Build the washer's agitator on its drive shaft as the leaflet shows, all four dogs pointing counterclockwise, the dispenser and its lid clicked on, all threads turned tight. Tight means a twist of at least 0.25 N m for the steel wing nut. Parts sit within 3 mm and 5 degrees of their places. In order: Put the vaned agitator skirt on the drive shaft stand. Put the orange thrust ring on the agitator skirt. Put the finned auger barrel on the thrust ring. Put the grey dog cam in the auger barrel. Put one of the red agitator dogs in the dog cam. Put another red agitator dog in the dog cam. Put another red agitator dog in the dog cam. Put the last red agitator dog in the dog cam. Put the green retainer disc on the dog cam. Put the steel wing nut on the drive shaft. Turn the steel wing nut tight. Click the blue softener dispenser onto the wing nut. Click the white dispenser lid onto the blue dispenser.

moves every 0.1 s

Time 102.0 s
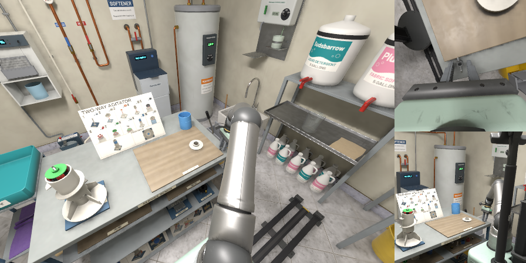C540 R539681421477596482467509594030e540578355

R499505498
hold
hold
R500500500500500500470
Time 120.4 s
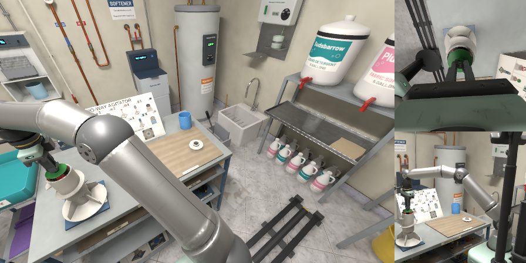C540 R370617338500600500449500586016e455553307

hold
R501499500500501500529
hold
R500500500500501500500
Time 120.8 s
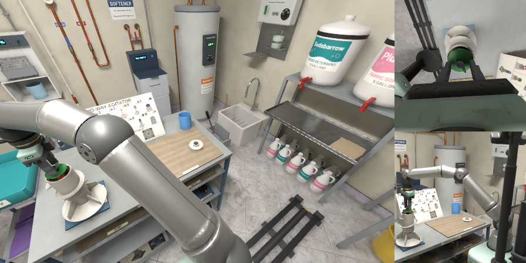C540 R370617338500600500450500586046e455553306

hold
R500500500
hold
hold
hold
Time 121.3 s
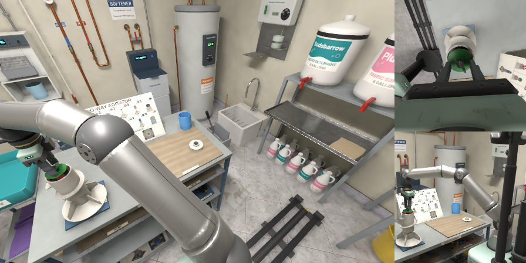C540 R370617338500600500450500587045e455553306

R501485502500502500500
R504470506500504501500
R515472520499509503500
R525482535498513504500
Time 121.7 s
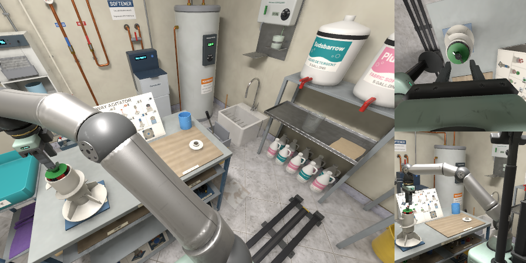C540 R374608342498600499457500590045e458550307

R530492543498515505500
R530499543499515505540
R530503543499515505540
R530505544499515505540
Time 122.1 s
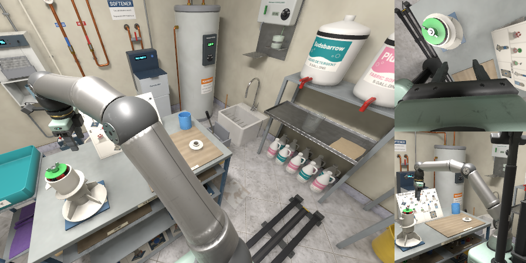C540 R387606361490599499479499598075e469545312

R531507544500515505535e521494515
R531508544500515505500
R531509545500515505500
R530510544501515505500
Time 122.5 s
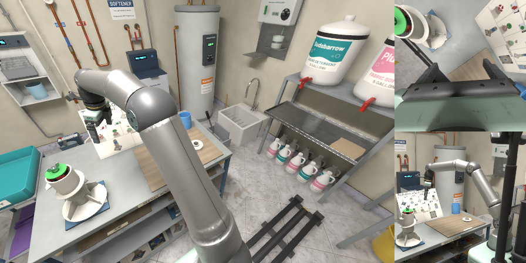C540 R401610381482598501503499600110e477544318

R530511544501515505500
R530511543501514505500
R530512544502515505500
R530512544502515505500
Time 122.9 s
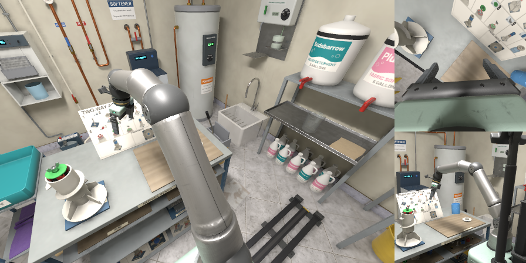C540 R415615401476597508526498597110e483545324

R530513544502515504500
R530513544502515504500
R531514544503515505500
R531514544503515504500
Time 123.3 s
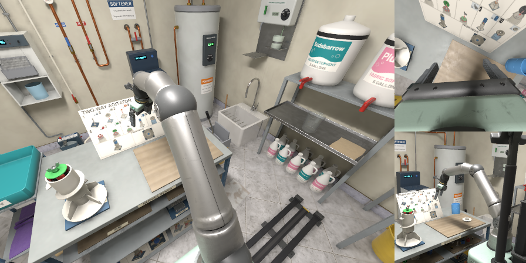C540 R429621420472594517548498588110e487549331

R530514544503515504500
R530515544504514504500e511515519
R532515544504515504500e511516520
R531516543504515504500e508518519
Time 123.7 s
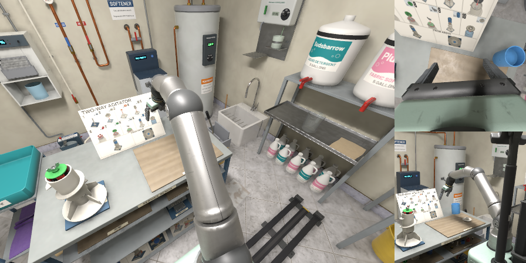C540 R443628440472592528567498574110e491556340

R530517543504515503500e506521519
R531517543505515503500
R532517544505515503500
R531518543505514502500
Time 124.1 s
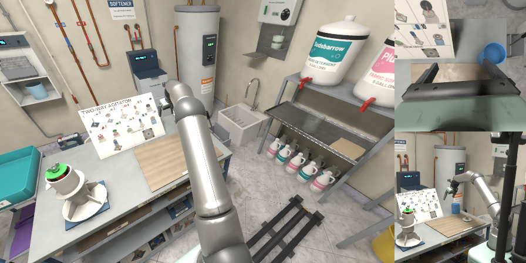C540 R456635457475589539581497559110e494567349

R531519543505515502500
R530520542505515502500
R528521539505514502500
R526522535505513501500
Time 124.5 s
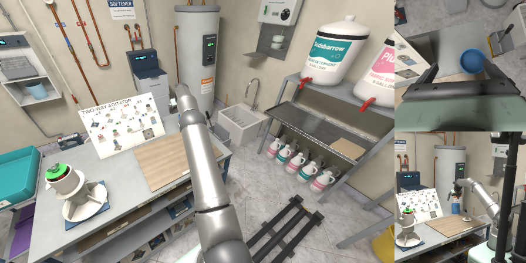C540 R471645478483584551593497537110e496586359

R518519525504510501500
R510516515503506500500
R505508507502503500500
hold
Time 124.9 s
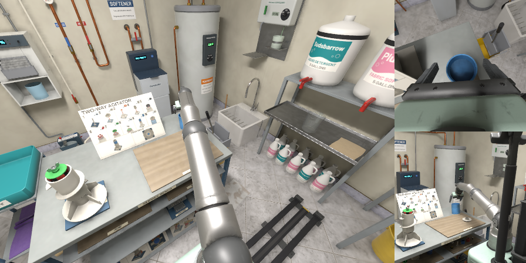C540 R477651485488582556596496527110e497599363

hold
hold
R500510499
R502520497
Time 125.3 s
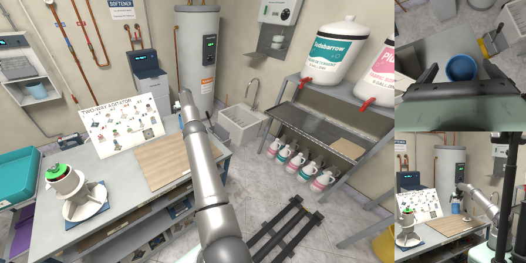C540 R477653485488582556596496526110e497598363

R502523497
R502521497
R501517497
R501511498
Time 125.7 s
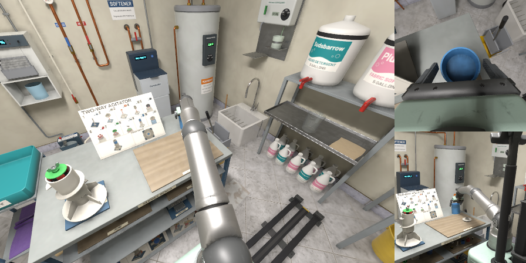C540 R478662484488582556596496526110e497598363

hold
R500501500
R500500500500501500460
R500500500500501500460
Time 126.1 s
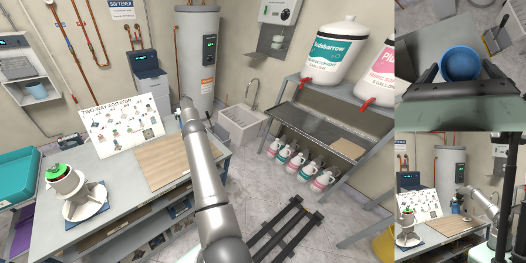C540 R478663484489582556597496526105e497598363

R500500500500500500460
R500500500500500500490
R500500500500500500490
R500500500500500500490
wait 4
R496485498500498500500
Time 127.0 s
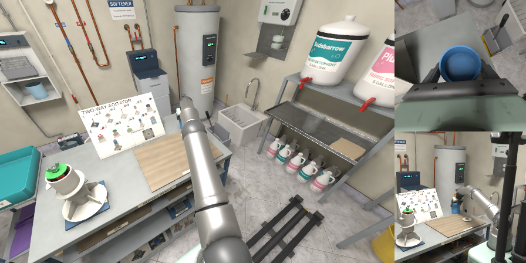C540 R478663484489582556597496525088e497598363

R490470494500496500500
R480461486500494500500
R472463479500492500500
R467464475500491500500
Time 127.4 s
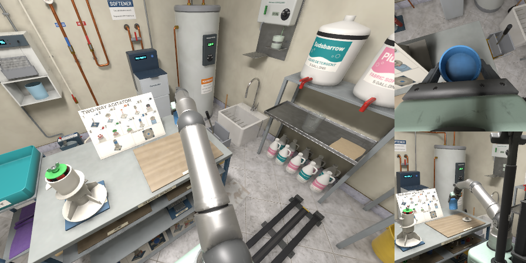C540 R468647477483582555593496536088e494584358

R466466472500492500500
R465470470499492500500
R465471469499492500500e496469480
R466473468500492501500e497470480
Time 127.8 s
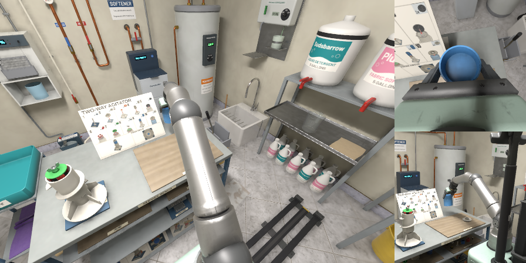C540 R452633463476582552588496547088e491568349

R466474467500491501500
R465475465499491500500
R466475465499492500500
R466476464500492501500
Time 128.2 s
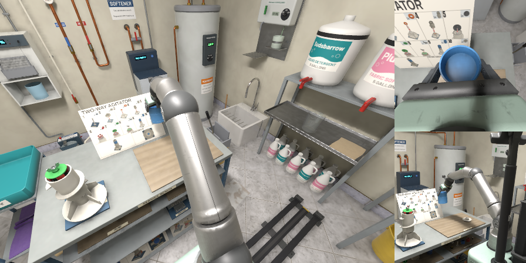C540 R436622448468582548581497558088e488556338

R467477463500492501500
R468478463499492500500
R468478462499492500500
R468479460500491500500
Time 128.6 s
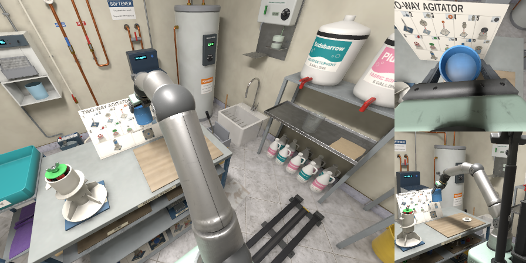C540 R423613433463582544574498567088e486547328

R468479460500491500500
R469480460500492501500e501486481
R470481459499492501500
R470481458499492500500
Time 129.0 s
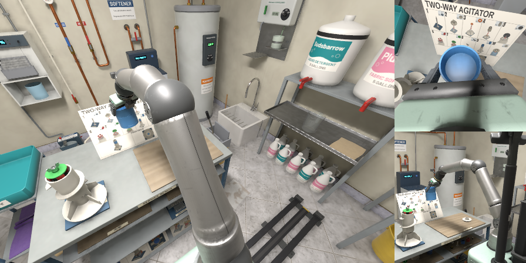C540 R409604415457581539565498576088e485541319

R469482457500492500500
R471483457500491500500
R472482457500491501500
R472484456499492501500
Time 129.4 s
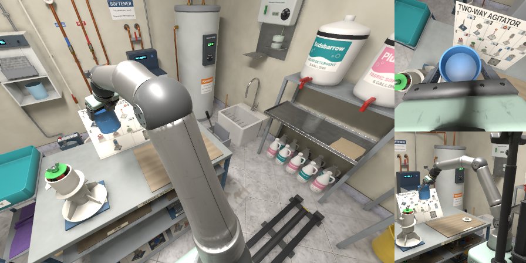C540 R394595393451581532553499585088e484536310

R473485455499492500500
R473485454500492500500
R474487454500492500500
R475488453500491500500
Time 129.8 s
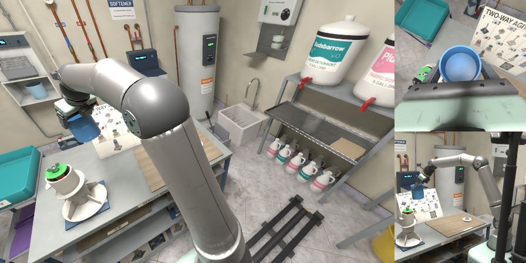C540 R382589372447581525542499591088e483533302

R475490452499491501500
R476492451499492501500
R477494451500492500500
R478500451500492500500e498498492
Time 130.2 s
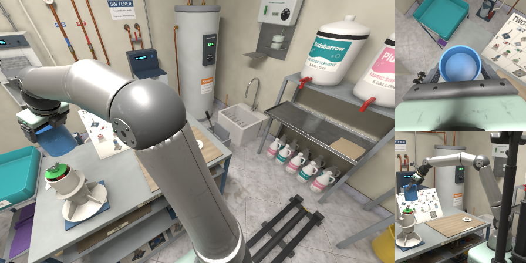C540 R371586351444581518530499595088e482532296

R480508454499492500500
R487523469499494501500
R493535484500496501500
R498533495500498500500
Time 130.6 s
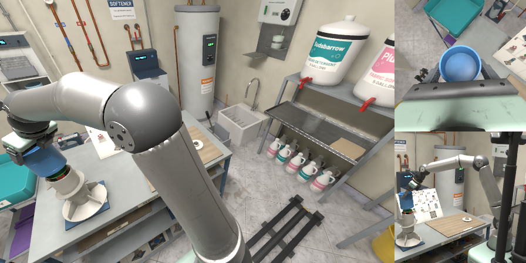C540 R366598339442581513522500598088e481532295

R500524499
R501512500
R501504500
hold
hold
